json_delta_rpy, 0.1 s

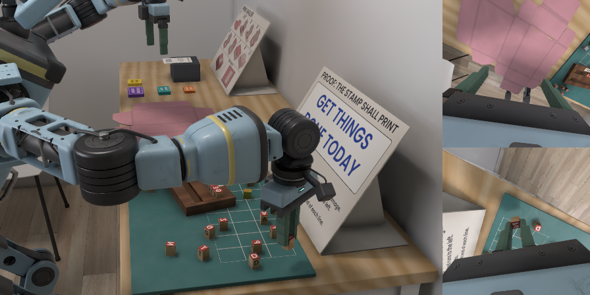R 525 -589 74, 2 1 -100, -91 -41 -2, 17. L 519 137 273, 0 0 -100, 0 -100 0, 110. Base. Camera 74 -1271 620, 38 83 -41, 91 -42 1

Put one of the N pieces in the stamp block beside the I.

{"right": {"position": {"x": -1.7, "y": 24.1, "z": 1.6}, "rotation": {"roll": -0.2, "pitch": 0.1, "yaw": -1.9}, "grip": 0.13}}
